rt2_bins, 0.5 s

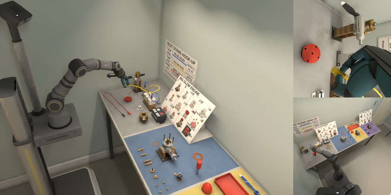R 573 135 160, 10 -37 -92, 73 65 -18, 1, tips 15 29 90, 15 47 91, 5 38 52. Base. Camera 68 -1290 1108, 35 75 -57, 91 -41 2

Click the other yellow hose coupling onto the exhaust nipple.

0 144 166 164 78 77 147 255 128 130 127 129 126 127 128 128 129 128 128 128
